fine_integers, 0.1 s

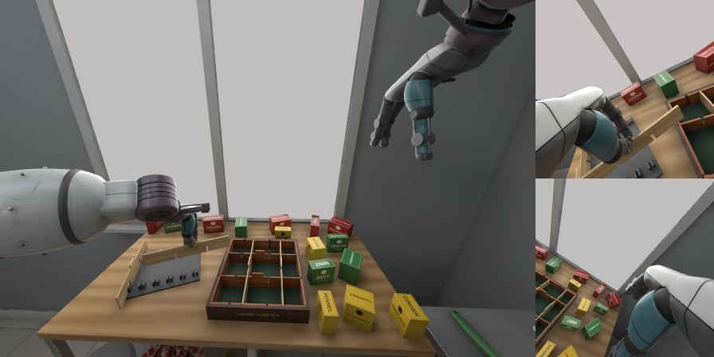R 610 -252 1386, 0 0 -100, 100 0 0, 119, tips 21 -14 152, 30 130 154, 6 130 155. L 699 275 1058, 6 2 -100, -96 -26 -6, 0, tips 22 -47 153, 30 -67 154, 6 -66 155. Base. Head 2 20. Camera 225 4 1445, 94 4 -34, 4 -100 0
60968,-25237,138639,-22219,-22209,51,11900,2128,-1358,15191,2995,12957,15361,573,13025,15452,69912,27457,105836,-24507,18758,-493,0,2199,-4730,15304,3021,-6723,15442,564,-6562,15483,0,0,0,379,3441

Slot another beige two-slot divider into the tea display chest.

60976,-25257,138627,-22205,-22203,19,11900,2124,-1353,15192,2996,12954,15362,572,13023,15453,70028,23904,105737,-26852,15000,-280,0,2327,-6063,14859,2959,-5968,15066,609,-5996,15210,7,-2,-1,379,3442
